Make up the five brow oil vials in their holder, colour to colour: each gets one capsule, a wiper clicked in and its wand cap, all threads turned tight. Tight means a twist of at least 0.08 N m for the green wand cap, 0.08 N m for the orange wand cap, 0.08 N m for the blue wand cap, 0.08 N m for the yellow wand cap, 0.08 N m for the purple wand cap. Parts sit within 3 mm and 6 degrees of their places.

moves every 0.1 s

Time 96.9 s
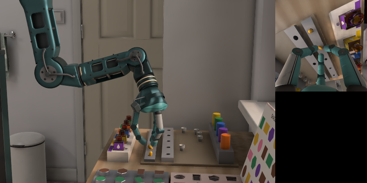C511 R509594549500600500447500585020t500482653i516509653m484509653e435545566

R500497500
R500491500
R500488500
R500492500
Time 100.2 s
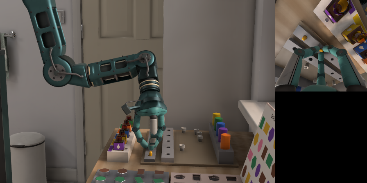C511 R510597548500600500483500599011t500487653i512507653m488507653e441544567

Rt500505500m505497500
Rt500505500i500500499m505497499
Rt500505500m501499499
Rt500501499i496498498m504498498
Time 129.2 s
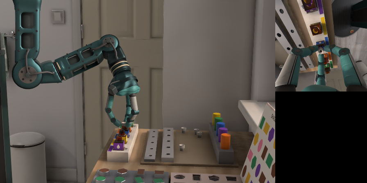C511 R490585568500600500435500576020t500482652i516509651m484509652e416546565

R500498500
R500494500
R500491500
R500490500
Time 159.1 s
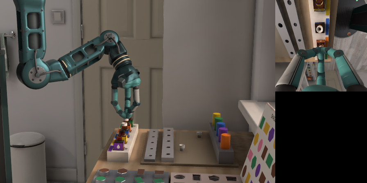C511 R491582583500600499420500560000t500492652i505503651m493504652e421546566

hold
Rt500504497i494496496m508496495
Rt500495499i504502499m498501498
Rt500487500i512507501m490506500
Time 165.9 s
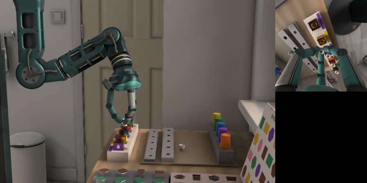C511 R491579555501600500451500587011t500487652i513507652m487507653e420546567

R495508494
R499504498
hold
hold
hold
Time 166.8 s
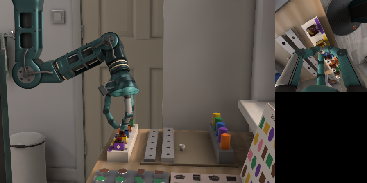C511 R488583552500600500454500589011t500487652i513507652m487507653e417546567

R500506500
R500506500
hold
R500501500i485493492m515493492
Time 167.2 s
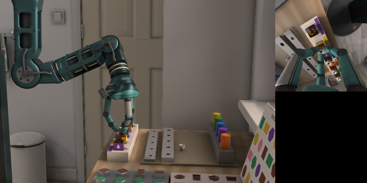C511 R488585552500600500454500589011t500487652i513507652m487507653e417546567

Ri485493492m515493492
Ri485493492m515493492
Ri485493492m515493492
Rt500506497i490495495m510495495
Rt500501499i498499499m502499499
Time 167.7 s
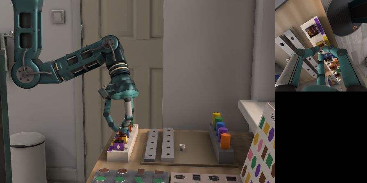C511 R488585552500600500454500589012t500487652i513507653m487507653e417546567

Rt500499500i501500500m499500500
Rt500499500i501501500m499501500
Rt500498500i501501500m499501500
Rt500498500i502501500m498501500
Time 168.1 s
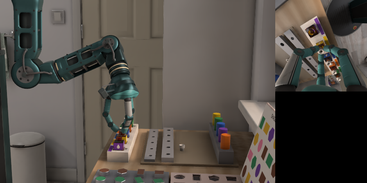C511 R488585552500600500454500589016t500484653i515508653m485508653e417546567

Rt500496500i503502500m497502500
hold
hold
Rt500499500
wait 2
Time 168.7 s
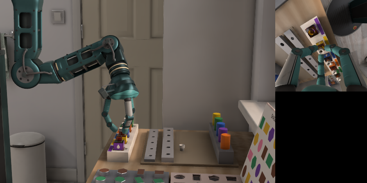C511 R488585552500600500454500589023t500481653i518510653m482510653e417546567

R500498500
R500494501
R500491501
R500491501
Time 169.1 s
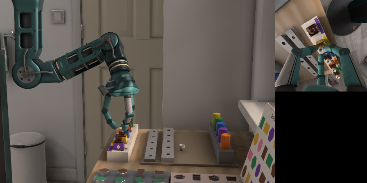C511 R488582553500600500454500589023t500481653i518510653m482510653e417546567

R500492501
R500495500
hold
R500500500
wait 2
Rt500504500i496497500m505497500
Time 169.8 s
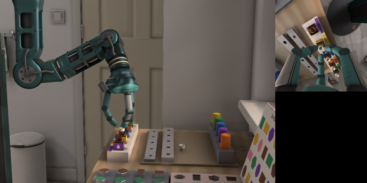C511 R488581553500600500454500589023t500481653i518510653m482510653e418546567

Rt500505500i495497500
Rt500505500i494497499m506497499
Rt500505500i494497499m506497499
Rt500505500i495497500m505497500
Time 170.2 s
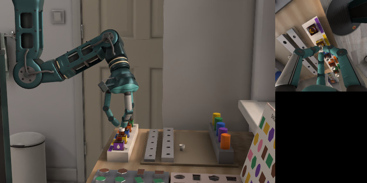C511 R488581553500600500454500589010t500486653i512507652m488507653e418546567

Rt500505500i496497500m505497500
R500503500t500505500i495497500m505497500
R500506500t500505500i495497500m505497500
Rt500503499i497498498m504498498
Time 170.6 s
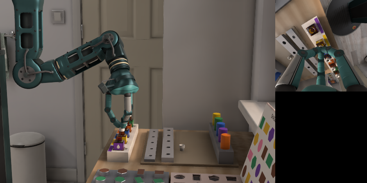C511 R488582553500600500454500589000t500492653i507504653m493504653e418546567

Rt500505498i494497497m506497497
R500503500t500504497
hold
Rt500506496i492495495m508495495
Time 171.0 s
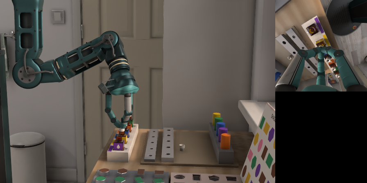C511 R488582553500600500454500589000t500492653i507504653m493504653e418546567

R499506500t500507497m509495495
R499509500t500506497m508495495
R498512499
R498515500
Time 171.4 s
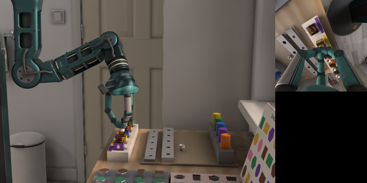C511 R488582553502600500454501589000t500493652i506504652m493504652e417546567

R498515500
Rm509495496
R499507499t500507497i491495495m510494495
R499501499t500508497i490494495
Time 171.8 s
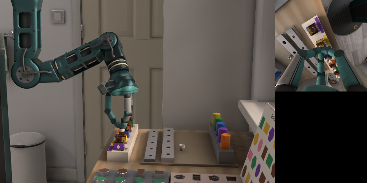C511 R488582553501600500454501589000t500493652i506504652m494504652e417546567

R499500499t500509496i489494494m512493494
Rt500510495i488493492m513493492
Ri486492491m514492491
Rt500511494m515491490
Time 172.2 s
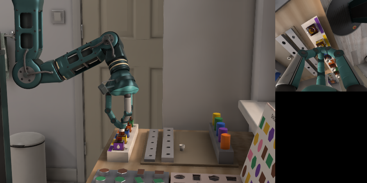C511 R488582553500600500454500589000t500493652i506504652m494503652e418546567

Rt500512493i485491490m516491489
hold
Rt500505496i492495494m508495494
R500500500t500493499i505503498m495503498
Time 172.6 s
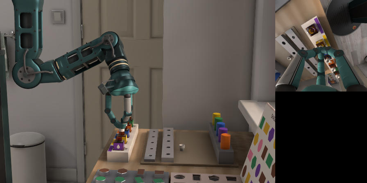C511 R488582553500600500454500589000t500493652i506504652m494503652e417546567

Rt500486500i512507500m487507500
Rt500486501i512507501
hold
hold
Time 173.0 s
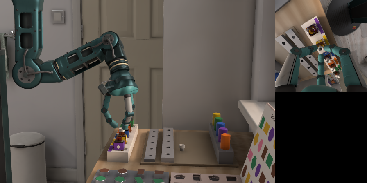C511 R488582553500600500454500589025t500479652i517510652m483510652e417546567

hold
Rm499501500
hold
R501498500
R502489500500501500500
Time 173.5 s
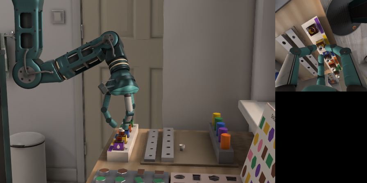C511 R488581553500600500454500589028t500478652i519511652m481511652e418546567

R506482500500503500500
R515487499500509500500
R524495498500514500500
R529501498500517500500
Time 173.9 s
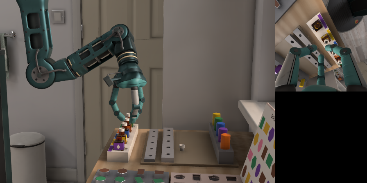C511 R496577552500600500468500595028t500478652i519511652m481511652e428546567

R530503498500517500500
R529504498500517500500
R528505497500517500500
R528505498500517500500
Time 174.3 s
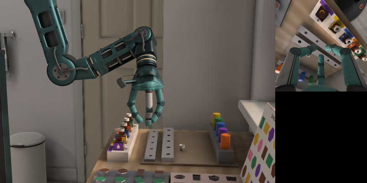C511 R509579551500600500494500600028t500478652i519511652m481511652e443544567

R529506498500518500500
R529507498500518500500
R528507498500517500500
R527508498500517500500
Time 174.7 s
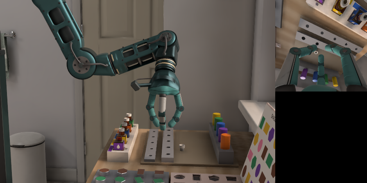C511 R521582550500600500521500598028t500478652i519511652m481511652e458539567

R527508498500517500500
R527509498500516500500
R524511498500514499500
R517514499500510499500
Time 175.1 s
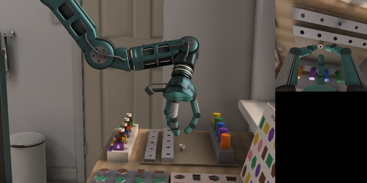C511 R532587549500600500542500591028t500478652i519511652m481511652e472531566

R509514500500506500500
R503509500500503500500
R500503500
hold
hold
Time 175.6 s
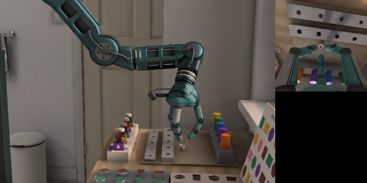C511 R533590549500600500546500589028t500478652i519511652m481511652e476528566

hold
R500508500
R500515500
R500517500
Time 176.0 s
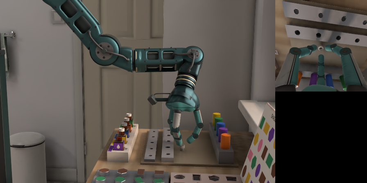C511 R534594549500600500546500589028t500478652i519511652m481511652e476528566

R501515500
R500509500
hold
hold
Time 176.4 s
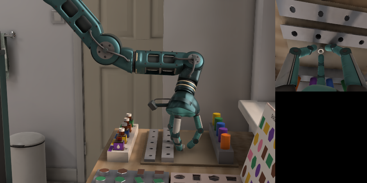C511 R534597549500600500546500589028t500478652i519511652m481511652e477528566

hold
Rt500505500i496498500m504498500
hold
Rt500505500i496498500m504498500
Rt500505500i496498500m504498500
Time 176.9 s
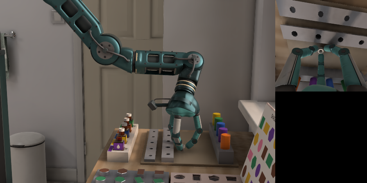C511 R534597549500600500546500589019t500482652i516509652m484509652e477528566

Rt500505500i496498500m504498500
Rt500505500i496498500m504498500
Rt500501500i499499500m501500500
Rt500504498i494496497m506497497
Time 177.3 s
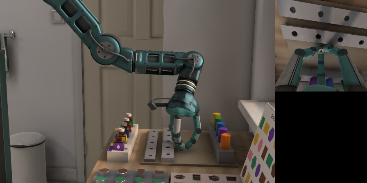C511 R534597549500600500546500589014t500486653i514508653m486508653e477528566

R500501500t500508495i489493493m511494493
Rt500511494i486492491m514492492
hold
hold
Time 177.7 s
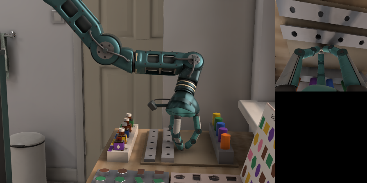C511 R534597549500600500546500589011t500487652i512507652m487507652e477528566

R498490499500498500500t500509496i487493493
R493481498500496500500
R482479495500491500500
R471482493500486500500
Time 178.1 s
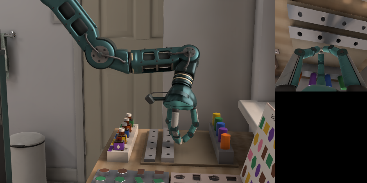C511 R530591548500600500539500592011t500487652i512507652m487507652e471532566

R465484491500483500500
R462485491500482500500
R461486490500481500500
R460487490500481500500
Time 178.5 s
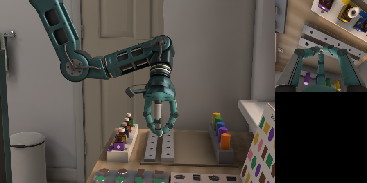C511 R514584544501600500514500599011t500487652i512507652m487507652e452541565

R459489490499481500500
R458490490499482501500
R458491490500482501500
R460493490500483500500
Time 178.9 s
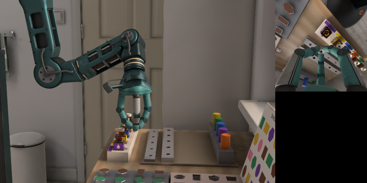C511 R498580541500600500489500599011t500487652i512507652m487507652e432546566

R470501493500488500500
R482509496500494500500
R492509498500497501500
R498504499500499501500
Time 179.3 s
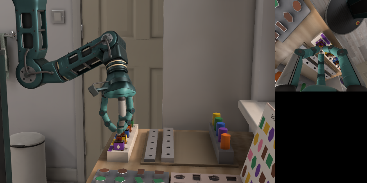C511 R486581538500600500473500596011t500487652i512507652m487507652e421546568

hold
hold
hold
R500501499
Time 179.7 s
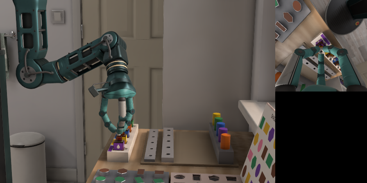C511 R487582538500600500473500596011t500487652i512507652m487507652e421546568

R501502498
R500504498
R500506499
R500507500
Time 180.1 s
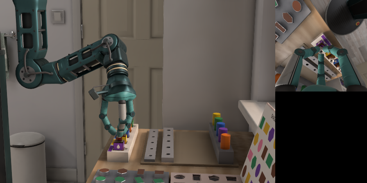C511 R487584537500600500473500596011t500487652i512507652m487507652e421546568

R500507500
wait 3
Rt500504498i493497497m507496497
Rt500501500i499500500m501500500
Rt500499500i501500500m499500500
Rt500498500i501501500m499501500
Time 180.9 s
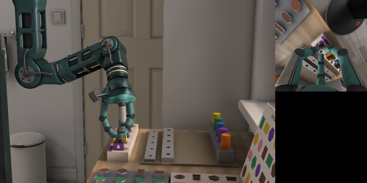C511 R487585537500600500473500596014t500486652i514508653m486508653e420546568

Rt500498499i502501499m498501499
Rt500497499i502501499m498501499
Ri502501500m498501500
Rt500497500
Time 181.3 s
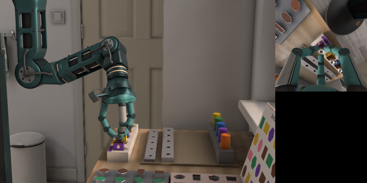C511 R487585537500600500473500596020t500482651i516509652m484509652e420546568

Rt500498501
Rt500498501i501501500
R500498500
R500494501
R500490501
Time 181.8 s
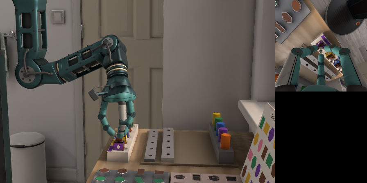C511 R487583537500600500473500596022t500481652i517510652m483510652e420546568

R500490501
R500493500
R500497500
R500499500
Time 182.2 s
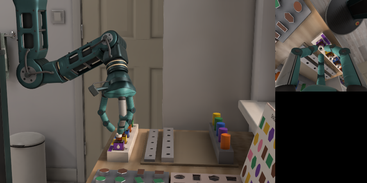C511 R487581537500600500473500596022t500481652i517510652m483510652e421546567

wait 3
Rt500505500i496498500m504498500
hold
Rt500505500m504498500
Rt500505500i496498500m504498500
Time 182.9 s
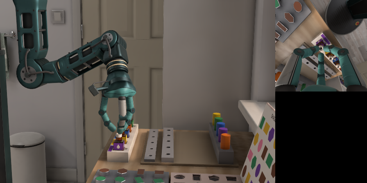C511 R487581537500600500473500596014t500485652i514508652m487508652e421546567

Rt500505500i496498500m504498500
Rt500505500i496498500m504498500
R500503500t500505500i496498500m504498500
R500506501t500505500i496498500m504498500
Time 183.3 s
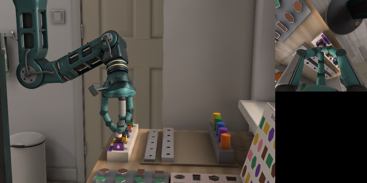C511 R487581537500600500473500596004t500491652i510506652m491505652e421546567

Rt500504500i496498500m504497500
R500501500i495497500m505497500
Rt500504498i496498497m505497497
Rt500509495i490494493m511494493
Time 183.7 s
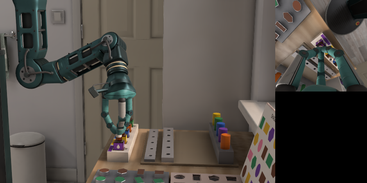C511 R487582538500600500473500596001t500493654i508505654m492505654e421546568

R500502500t500513492i484491488m516491488
R499505500t500514491i483490488m518490487
R499508500
R499512500500501500500t500514492
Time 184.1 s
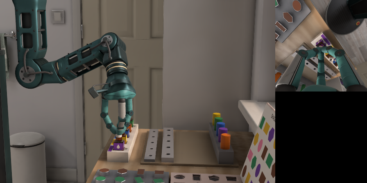C511 R487582538501600500473500596001t500493653i509505653m492505653e421546568

R499515500m518490488
hold
R499513500
R500507500
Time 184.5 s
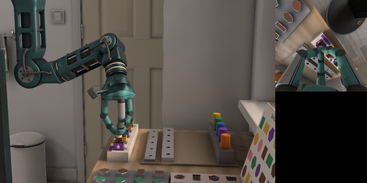C511 R487583538502600499474501597001t500493652i509505652m492505653e420546568

R500501500
R500499500
hold
hold
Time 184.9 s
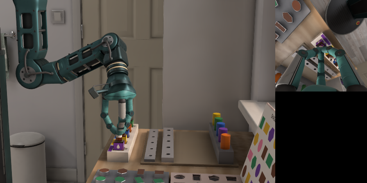C511 R487583538500600500474500597001t500493653i509505652m492505653e421546568

hold
hold
hold
Rt500509494i487493491m513492491
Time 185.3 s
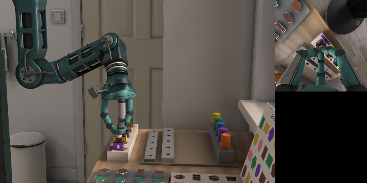C511 R487583538500600500474500597001t500493653i509505652m492505653e421546568

Rt500496498i500500497m500500497
Rt500484500i511507500m488507500
Rt500481501i515508501m485509501
Ri514508502m486508502
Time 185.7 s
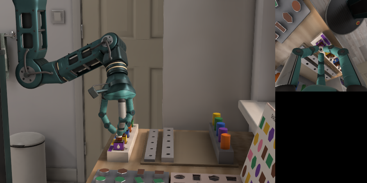C511 R487582538500600500474500597022t500480652i516509652m484509652e421546568

hold
Ri502501500
hold
hold
hold
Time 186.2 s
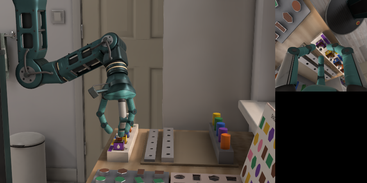C511 R487582538500600500474500597037t500473653i523513653m476514653e421546568

R501492500500499500500
R502482500
R514478502500497500500
R530479504500493500500
